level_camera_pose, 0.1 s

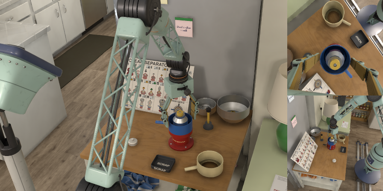R 91 1102 1470, 0 100 0, -94 0 -34, 135. Base. Camera 1992, -4 54 84, 100 8 0
R523776618500600500406500466135 B500500500

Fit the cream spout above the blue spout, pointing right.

R523775618
